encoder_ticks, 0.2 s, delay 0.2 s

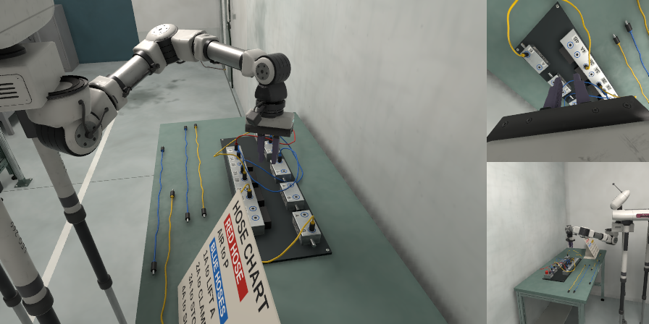R joints -51 109 87 108 66 84 63, 694 -64 205, -5 -9 -99, -87 50 0, 23. Torso joints 686. Base. Camera 482 -727 648, 18 82 -55, 97 -23 -2
1469,3286,3037,3278,2798,3007,2764,23,686,0,0,2048

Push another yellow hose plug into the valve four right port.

1469,3285,3038,3277,2799,3006,2766,23,686,-111,6,2048
